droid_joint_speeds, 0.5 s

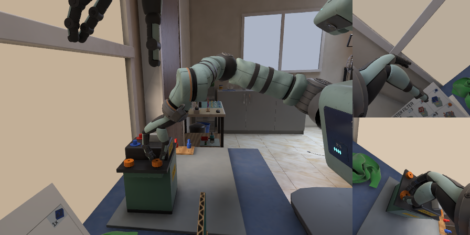R joints 119 36 -88 92 107 -102 130, 559 1 201, -2 -1 -100, 96 -27 -2, 15, tips 13 26 105, 20 53 105, 5 54 108. L joints 145 86 -94 108 -120 84 -149, 538 241 444, 34 0 -94, -94 0 -34, 81, tips 13 10 103, 18 -89 104, 3 -90 105. Torso joints 181. Base. Camera 426 501 413, 15 -96 -22, -99 -15 -4

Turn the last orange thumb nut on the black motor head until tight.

[-0.68, 0.30, 0.77, -0.02, 0.05, 0.89, -3.02, 0.82, 0.000, 0.000, 0.000, 0.000, 0.000, 0.000, 0.000, -0.005, -0.004, 0.00, 0.01, 0.00, 0.00, 0.00, 0.00, 0.00, 0.00, 0.000, 0.000, 0.000, 0.000, 0.000, 0.000, 0.000, 0.000, 0.000, 0.000, 0.000, 0.000, 0.000]
